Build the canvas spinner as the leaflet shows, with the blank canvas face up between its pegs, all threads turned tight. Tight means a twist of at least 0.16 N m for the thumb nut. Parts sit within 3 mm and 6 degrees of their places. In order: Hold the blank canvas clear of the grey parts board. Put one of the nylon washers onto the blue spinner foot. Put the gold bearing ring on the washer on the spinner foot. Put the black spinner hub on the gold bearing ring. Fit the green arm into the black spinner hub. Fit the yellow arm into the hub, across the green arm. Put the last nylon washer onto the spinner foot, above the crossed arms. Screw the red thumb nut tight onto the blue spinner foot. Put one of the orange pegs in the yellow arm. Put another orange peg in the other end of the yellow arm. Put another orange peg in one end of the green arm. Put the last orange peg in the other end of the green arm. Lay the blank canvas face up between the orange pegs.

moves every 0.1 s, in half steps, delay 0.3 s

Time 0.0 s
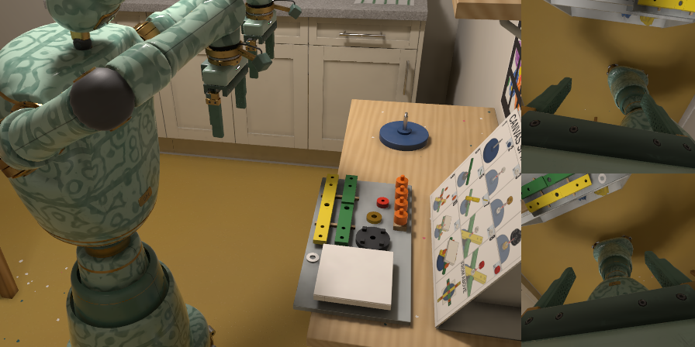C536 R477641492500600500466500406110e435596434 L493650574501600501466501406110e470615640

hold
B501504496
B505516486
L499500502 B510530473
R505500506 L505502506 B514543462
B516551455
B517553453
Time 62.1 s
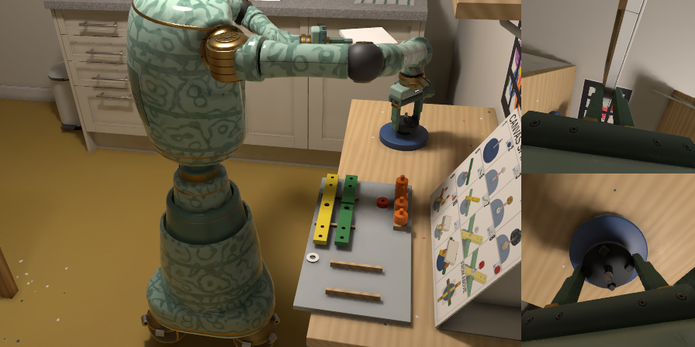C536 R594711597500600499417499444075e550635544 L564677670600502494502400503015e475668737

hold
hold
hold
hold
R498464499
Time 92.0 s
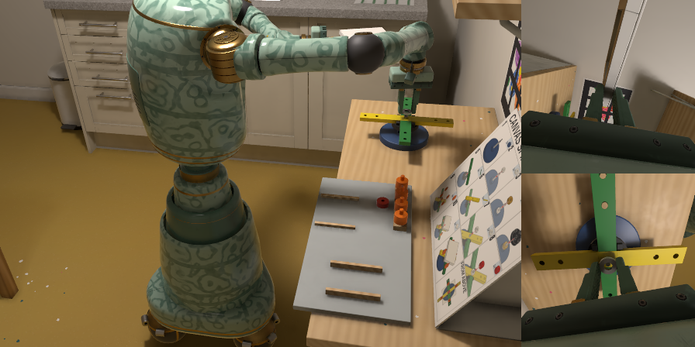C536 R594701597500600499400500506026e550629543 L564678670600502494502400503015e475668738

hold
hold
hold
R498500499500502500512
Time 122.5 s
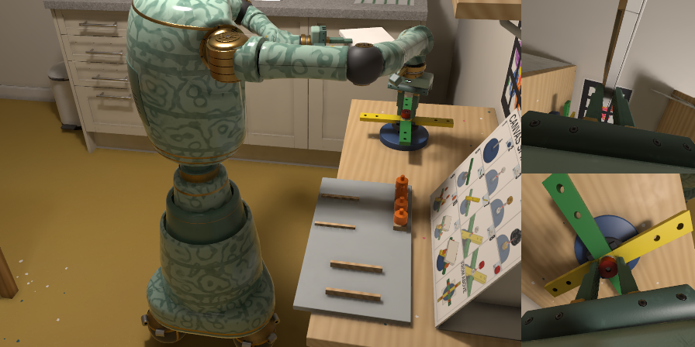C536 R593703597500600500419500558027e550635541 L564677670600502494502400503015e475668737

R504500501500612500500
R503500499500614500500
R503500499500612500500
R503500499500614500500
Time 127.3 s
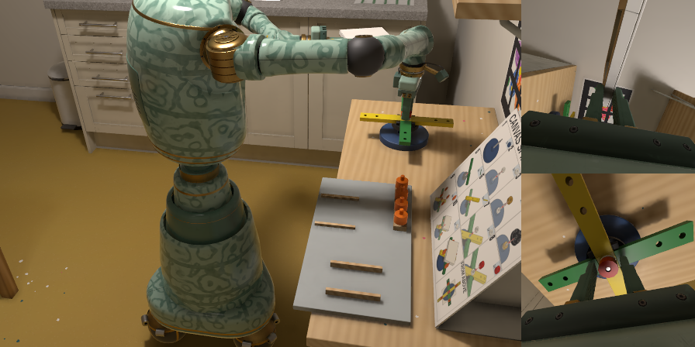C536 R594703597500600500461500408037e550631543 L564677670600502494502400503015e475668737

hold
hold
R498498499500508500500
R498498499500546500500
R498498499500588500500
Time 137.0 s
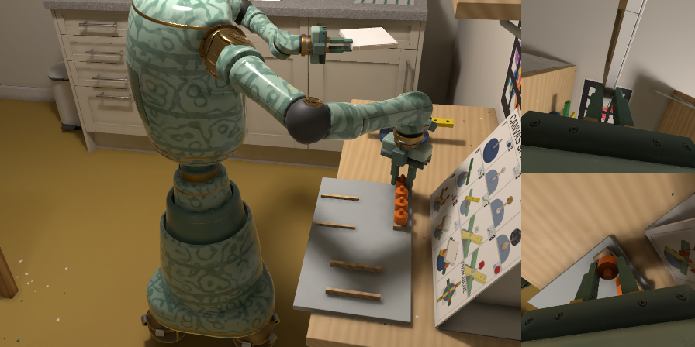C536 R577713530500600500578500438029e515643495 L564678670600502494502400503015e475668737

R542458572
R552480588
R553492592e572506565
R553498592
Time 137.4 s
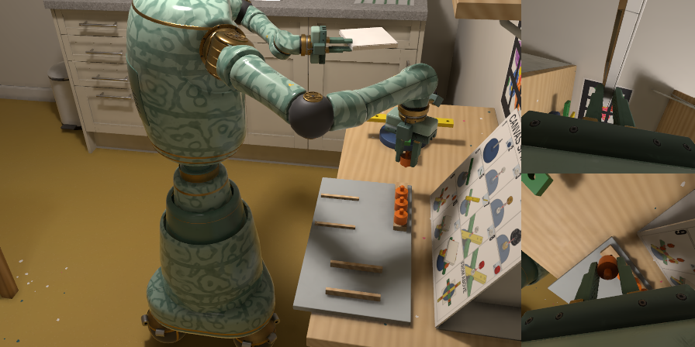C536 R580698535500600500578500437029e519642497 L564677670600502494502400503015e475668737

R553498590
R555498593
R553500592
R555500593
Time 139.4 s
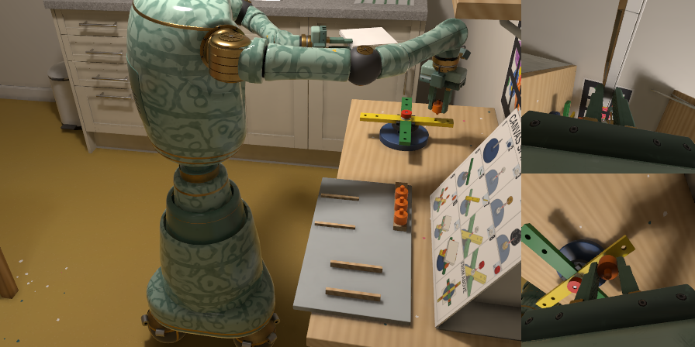C536 R614698593500600499578499437029e552644556 L564677670600502494502400503015e475668738

R498510499
R499512497
R500512500
R500510500
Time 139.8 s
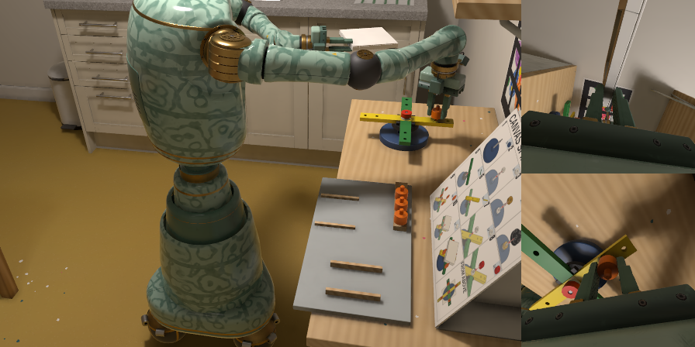C536 R614702592500600499578499437029e552645555 L564677670600502494502400503015e475668738

hold
R498500499
hold
hold
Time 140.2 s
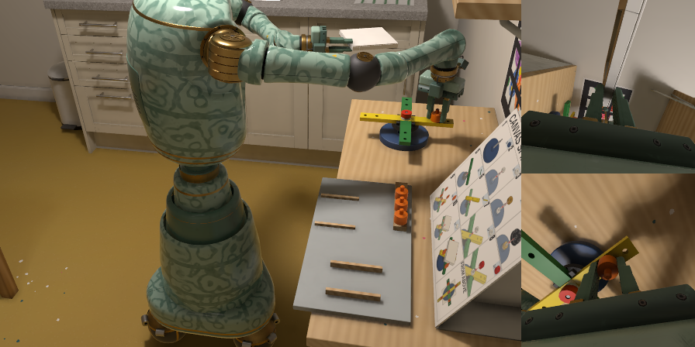C536 R614704592500600499578499438029e552647556 L564677670600502494502400503015e475668738

R498500499500500500515
hold
hold
R500498500
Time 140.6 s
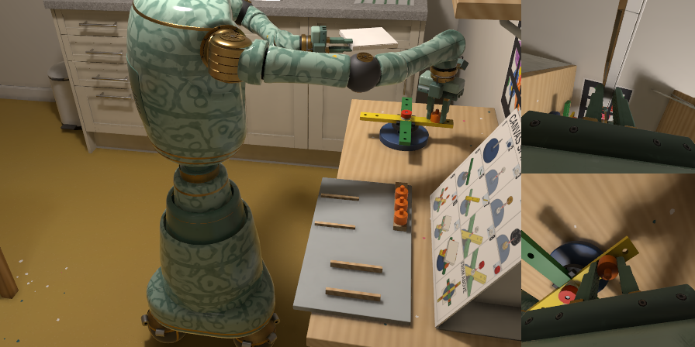C536 R614705592500600499578499438029e552647556 L564677670600502494502400503015e475668738

hold
hold
hold
R497464497
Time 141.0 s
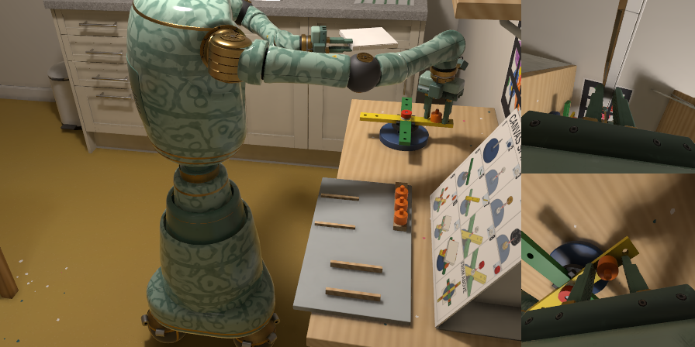C536 R614705592500600499578499438044e552647556 L564677670600502494502400503015e475668738

R492432487
R475434454
R458460422
R447484402
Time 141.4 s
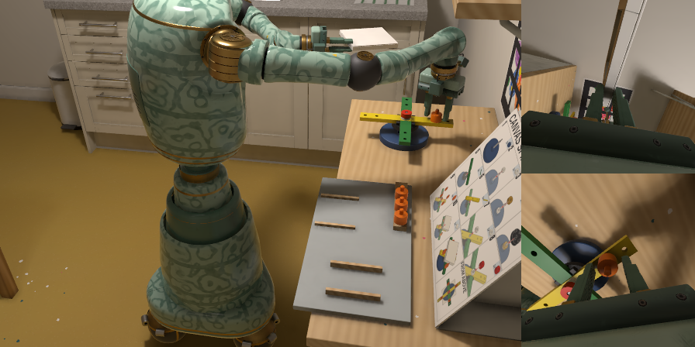C536 R614703592500600499578499438044e552646555 L564678670600502494502400503015e475668738

R444496398
R443500400
R443500400
R444500398
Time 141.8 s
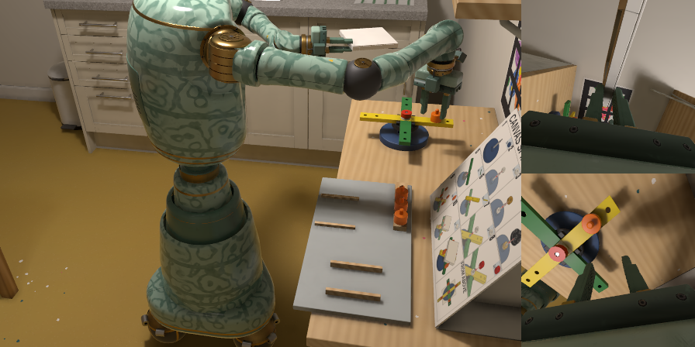C536 R605693576501600499578499438044e548642536 L564677670600502494502400503015e475668738

R444500398
R444500398
R444502398
R446500399502500501500
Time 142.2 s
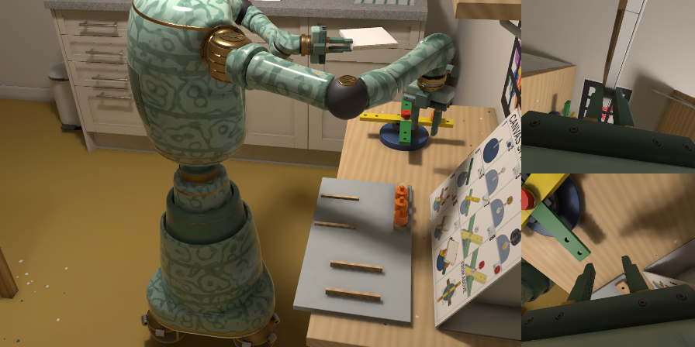C536 R594693556501600499578499438044e537642516 L564677670600502494502400503015e475668738

R445502401
R448512406
R453528416
R467546439
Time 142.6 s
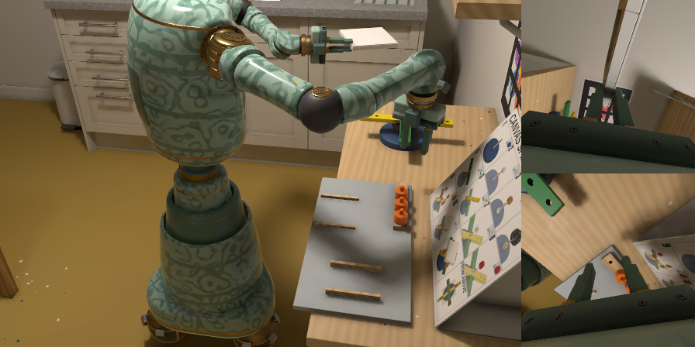C536 R584693537501600500578499438044e522641500 L564677670600502494502400503015e475668738

R481552467
R493536487
hold
hold
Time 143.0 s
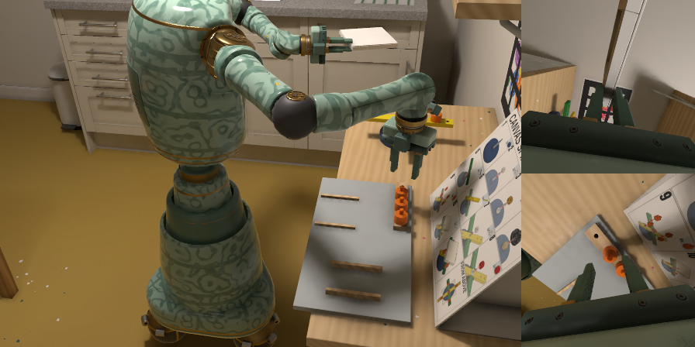C536 R574700520500600500578500438044e509638491 L564677670600502494502400503015e475668738

hold
R500516500
R500532500
R500542500
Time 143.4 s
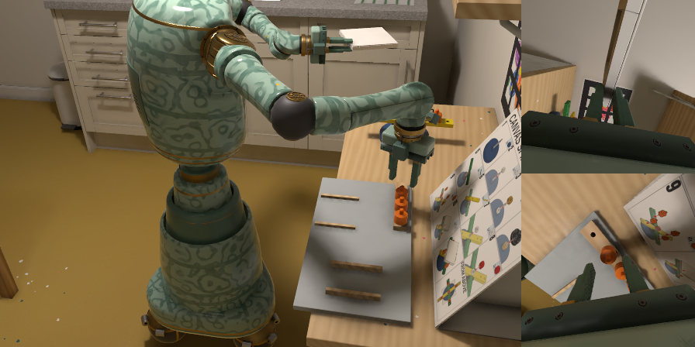C536 R574703519500600500578500438044e508638491 L564677670600502494502400503015e475668738

R500540500
R499534502
R497528501
R498514499
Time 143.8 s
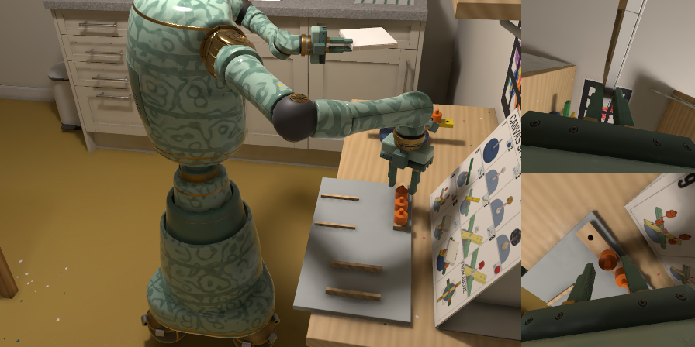C536 R574709519500600500578500438044e509639491 L564677670600502494502400503015e475668738

hold
hold
R500500500500500500475
R500500500
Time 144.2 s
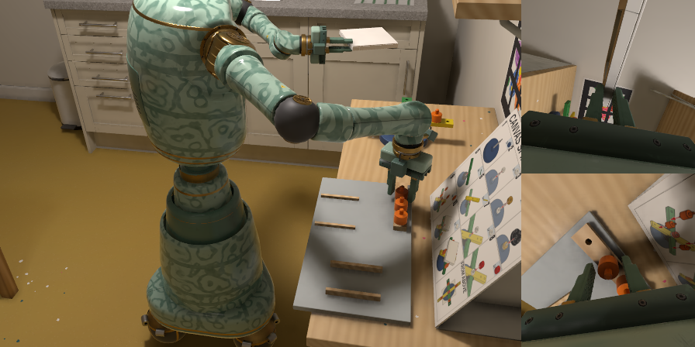C536 R574715519500600500578500438044e510641492 L564677670600502494502400503015e475668738

hold
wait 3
R498472499
R499442504
R500416521500498500500
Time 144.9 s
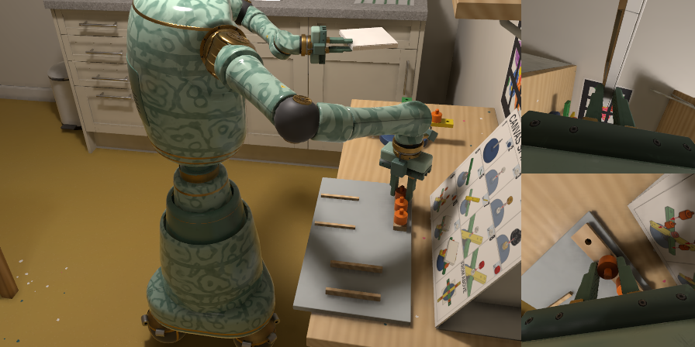C536 R574714519500600500578500438028e510641492 L564677670600502494502400503015e475668738

R499412544500494500500
R499436575499488502500
R499466602499480502500
R499490615500478500500e556510535
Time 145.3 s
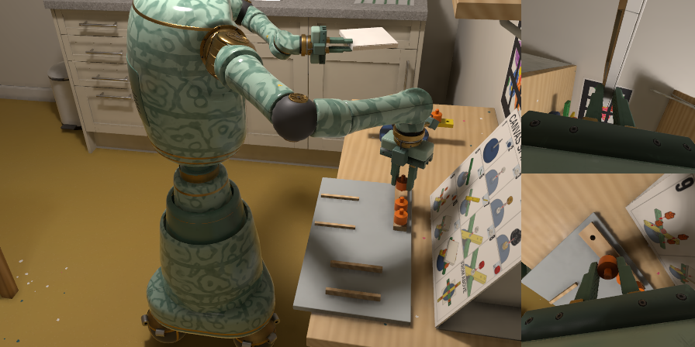C536 R574704520500600500578500438028e509639491 L564677670600502494502400503015e475668738

R501496618500478500500
R499498617500480500500
R498500619500478500500
R501500618500478500500
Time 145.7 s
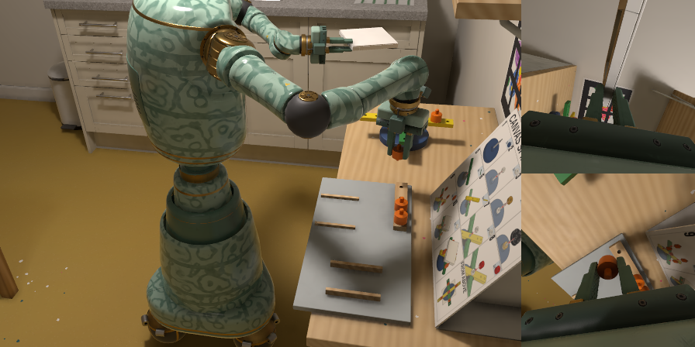C536 R574696536500600499584500446028e517640496 L564677670600502494502400503015e475668737

R499498617502480501500
R499498615502480501500
R499498617503480499500
R500500613501480498500
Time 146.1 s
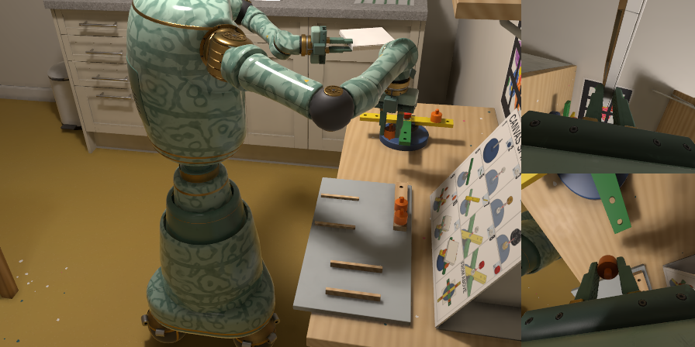C536 R574696561500600499591500460028e530643507 L564678670600502494502400503015e475668737

R499500609500480500500
R501498597500482500500
R499498575503486499500
R499498544
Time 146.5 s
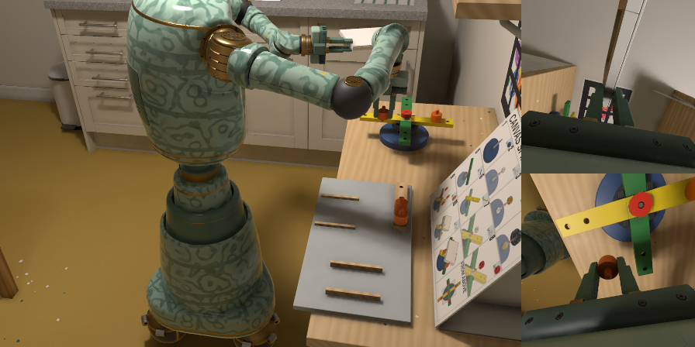C536 R574696588500600500597500475028e542646524 L564677670600502494502400503015e475668737

hold
R500498500500500500500
R499500497
R498502499
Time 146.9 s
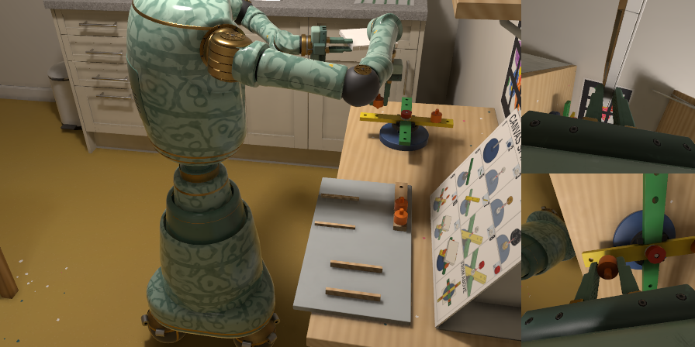C536 R574696604500600500599500485028e548646537 L564678670600502494502400503015e475668737

R496512492498500499500
R495522488
R497522489
R497518495
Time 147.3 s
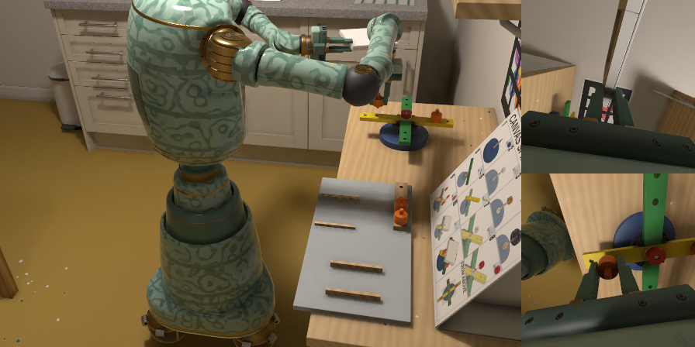C536 R574696604500600500599500485028e548646537 L564677670600502494502400503015e475668737

R498512499
R498512499e501498498
R500512500e502498501
R500510500e500504500
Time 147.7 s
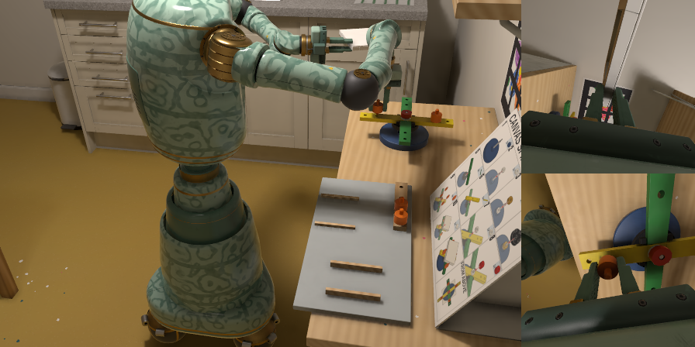C536 R574700602500600499599500485028e547649536 L564677670600502494502400503015e475668737

R500510500
R498508499
R498506499
hold
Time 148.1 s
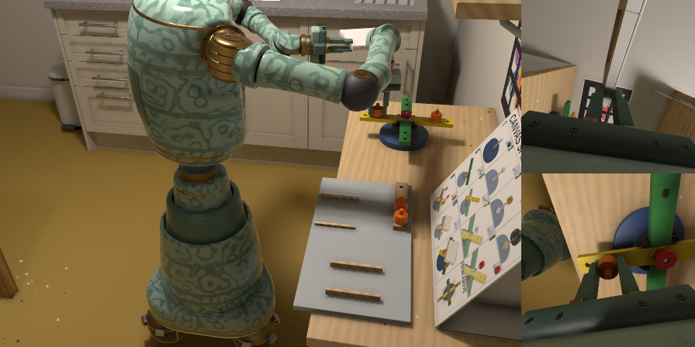C536 R574703602500600499599500485028e547649536 L564678670600502494502400503015e475668737

hold
hold
R498500499500500500515
hold
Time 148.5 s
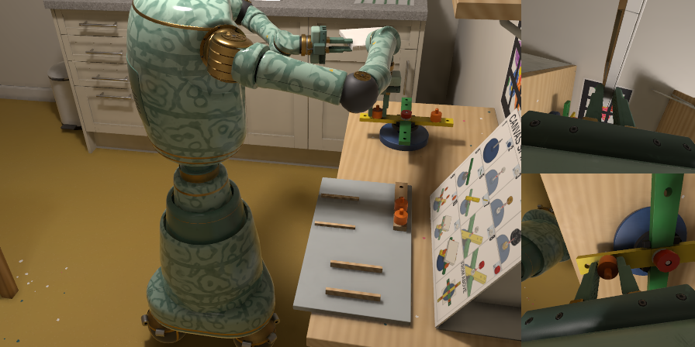C536 R574704602500600499599500485028e547650536 L564677670600502494502400503015e475668737

hold
hold
hold
hold
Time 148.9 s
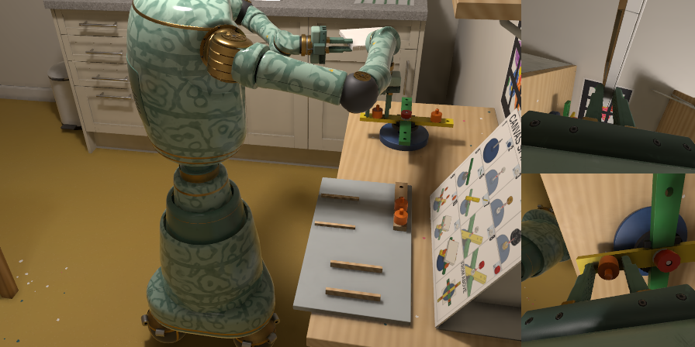C536 R574704602500600499599500485043e547650536 L564677670600502494502400503015e475668737

R499464496
R498432485
R497434451500502500500
R495460415500504500500
R496484392500506500500
R496494386500506500500
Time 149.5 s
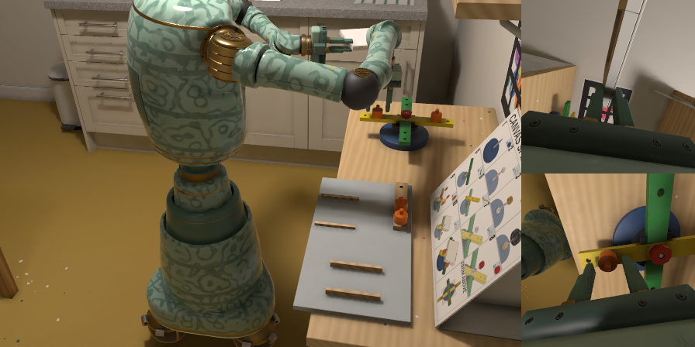C536 R574698601500600499599500485043e547646535 L564677670600502494502400503015e475668737

R496500387500506500500
R496500387500506500500
R496500387500506500500
R496498387500506500500
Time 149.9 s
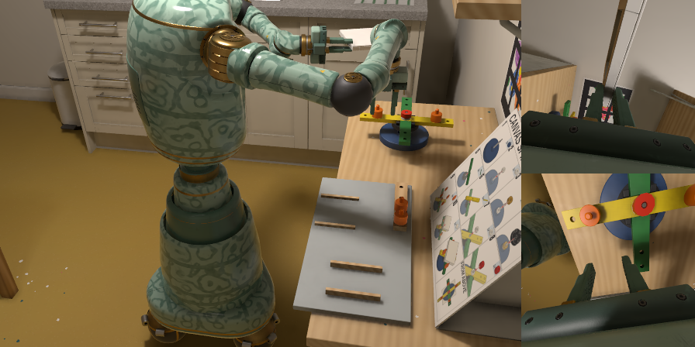C536 R573693581501600499598499481043e539643518 L564677670600502494502400503015e475668737

R496498387499506502500
R498500388499506502500
R498500388500506500500
R498500388500506500500
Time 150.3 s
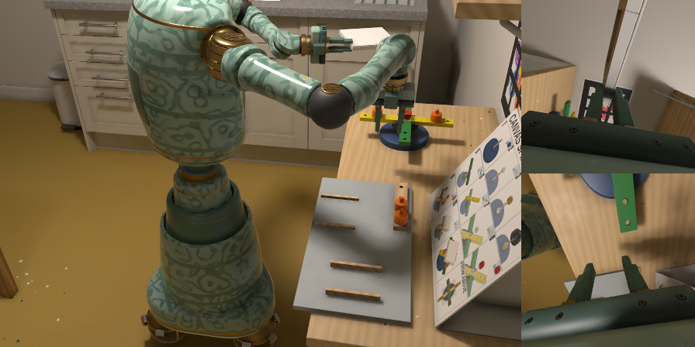C536 R572693558501600500597499477043e526641503 L564677670600502494502400503015e475668738

R496500387500506500500
R495502389498506499500
R496514394498508499500
R498528405
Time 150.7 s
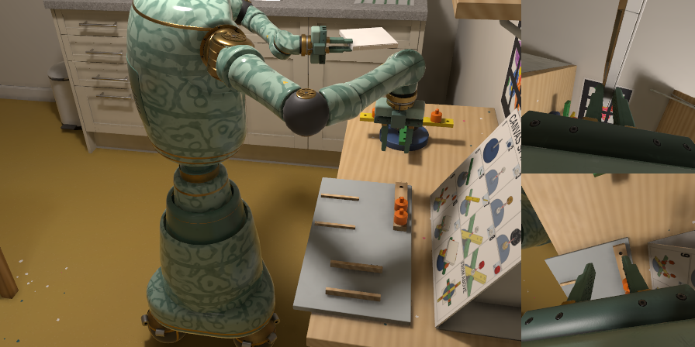C536 R572693534500600500596500473043e513638493 L564677670600502494502400503015e475668738

R498546434500504500500
R498552466
R499536489
hold
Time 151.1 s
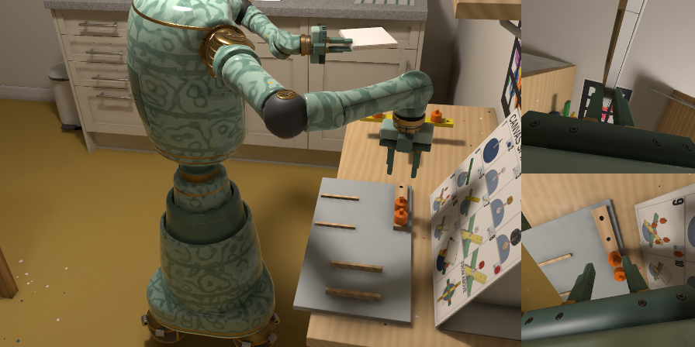C536 R571696513500600500595500469043e504636489 L564677670600502494502400503015e475668737

hold
hold
hold
hold
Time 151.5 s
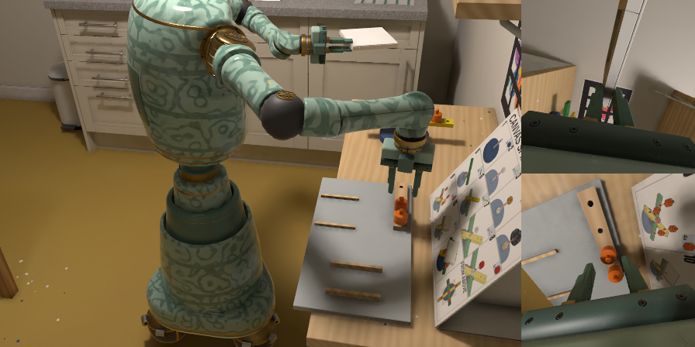C536 R571703508500600500595500468043e503636489 L564677670600502494502400503015e475668737

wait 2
R500516500
R502532501
R500542500498500499500
R500540500
R498536499
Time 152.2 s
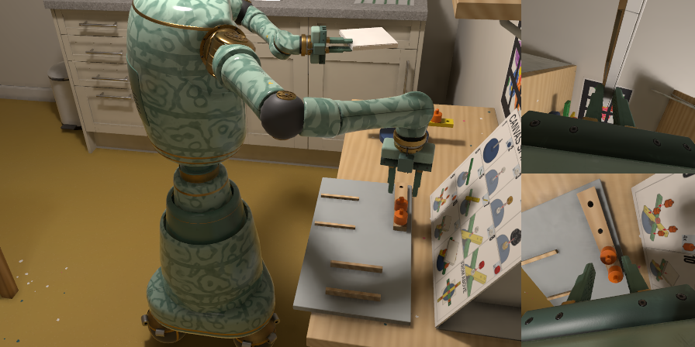C536 R571704508500600500595500468043e503637489 L564677670600502494502400503015e475668737

R500528500
R500516500
hold
R498498499
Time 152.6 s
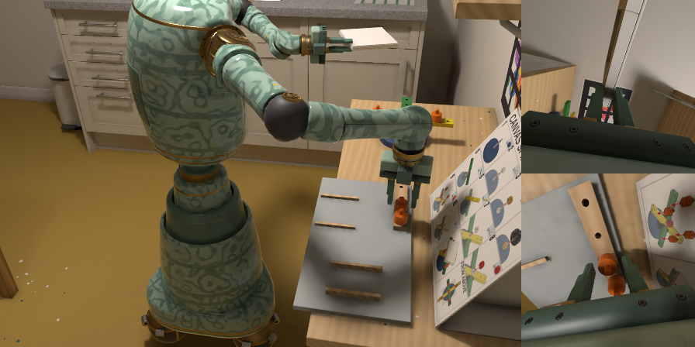C536 R572712508500600499595500468043e505638489 L564677670600502494502400503015e475668737

R498498499501500498475
hold
hold
hold
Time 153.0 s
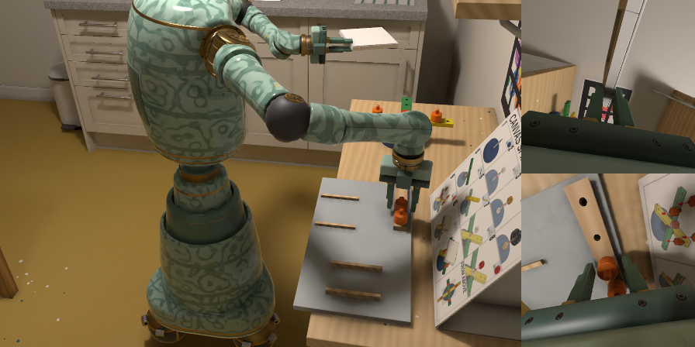C536 R572715508500600499595500468043e505638490 L564677670600502494502400503015e475668737

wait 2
R500472500
R499442502
R502416513
R505410531
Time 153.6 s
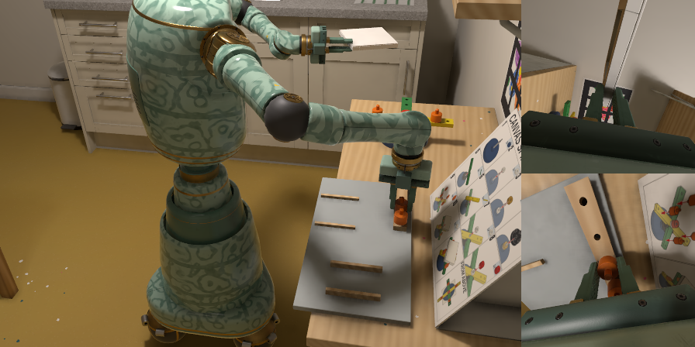C536 R571714508501600499595499468028e505638489 L564677670600502494502400503015e475668737

R514426561
R520454588
R526480605e562508528
R526494609e568510538
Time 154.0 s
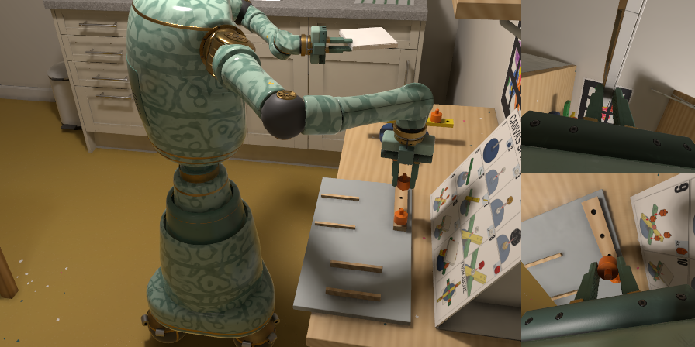C536 R572700511501600499595498468028e504636489 L564677670600502494502400503015e475668737

R528496612e568514543
R526500611501500503500e570514549
R528498612
R528498610
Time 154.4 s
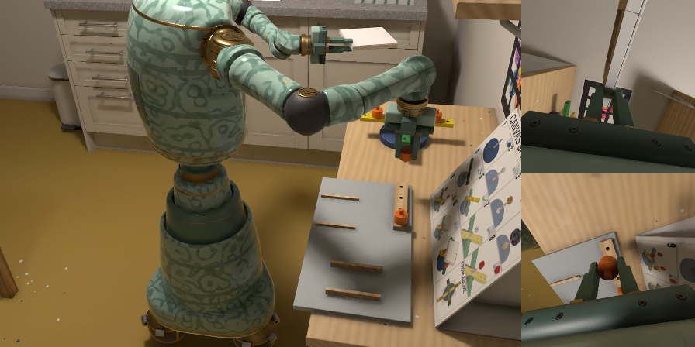C536 R578694534501600499595499468028e515638495 L564677670600502494502400503015e475668737

R526500611
R524498608
R526498611
R526498609
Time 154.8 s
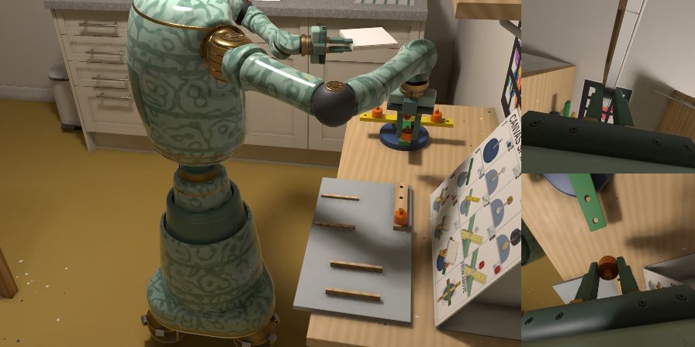C536 R584694557500600499595500468028e530641506 L564677670600502494502400503015e475668737

R526498609
R526498609
R526500609
R526500611
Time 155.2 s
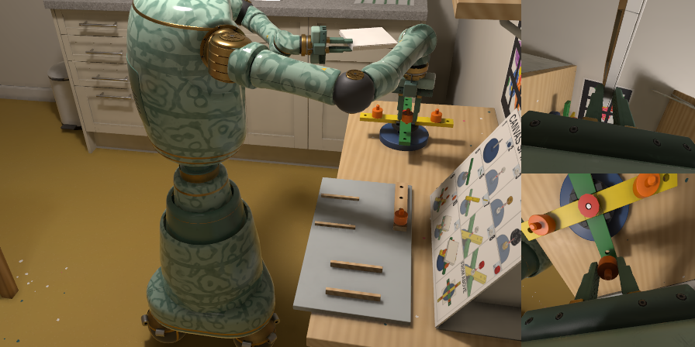C536 R590694579500600499595500468028e542643523 L564677670600502494502400503015e475668737

R527498607
R526498603
R521504586
R516508568
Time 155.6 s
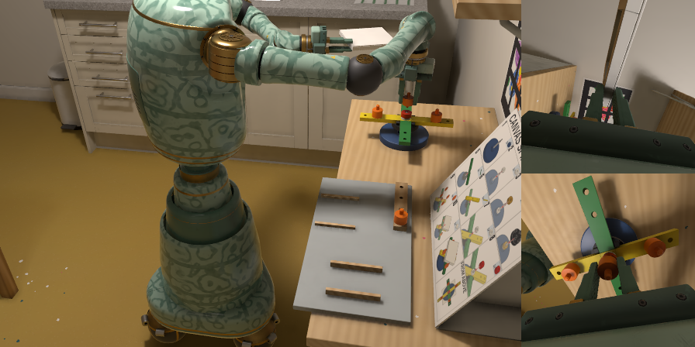C536 R595694602500600499595500468028e550643543 L564677670600502494502400503015e475668737

R509506537
hold
R501500498
hold
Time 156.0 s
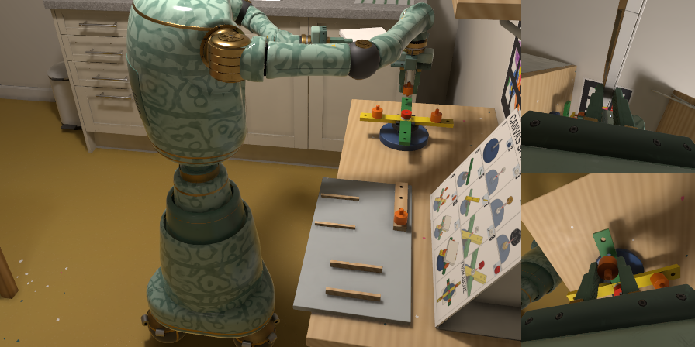C536 R599695619500600499595500468028e552642563 L564678670600502494502400503015e475668737

R499502497
R497514491
R497524484498500499500
R496526486
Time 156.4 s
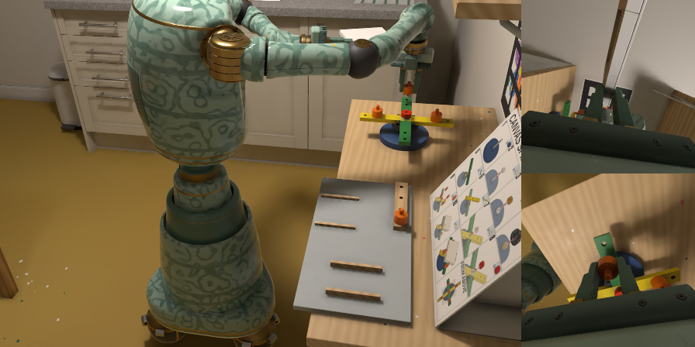C536 R600695620500600500595500468028e552642565 L564677670600502494502400503015e475668737

R497520495
R498514499
R500510500
R500510500
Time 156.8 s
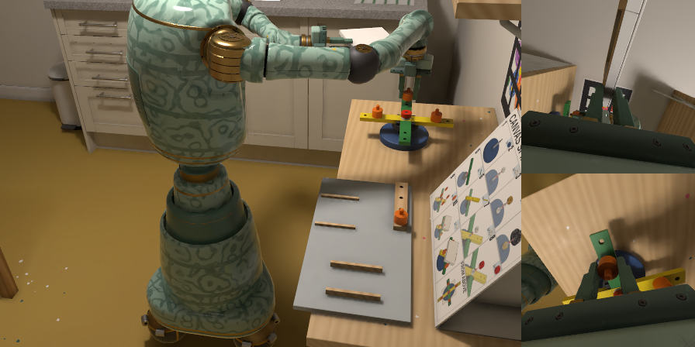C536 R599700617501600499595499468028e552645563 L564677670600502494502400503015e475668738

R498512499
R498510499
R500508500
hold
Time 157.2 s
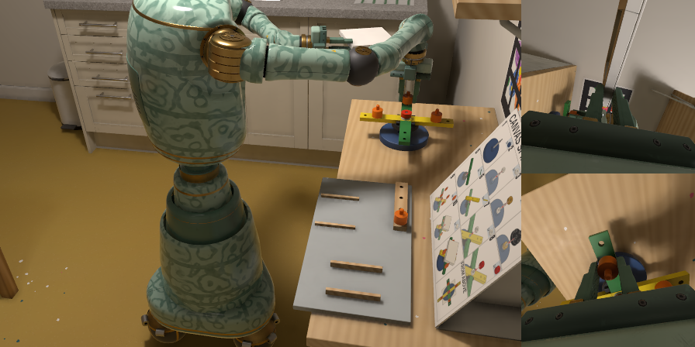C536 R599703617500600499595499468028e552646563 L564677670600502494502400503015e475668737

R498502499
hold
hold
hold
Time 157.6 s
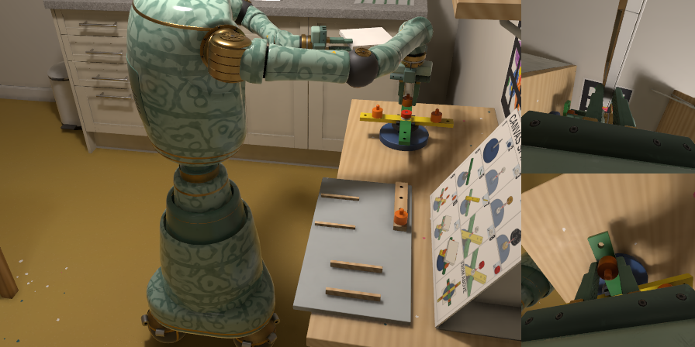C536 R599704617501600499595499468028e552647564 L564677670600502494502400503015e475668737

hold
R498498499500500500515
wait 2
R500500500
hold
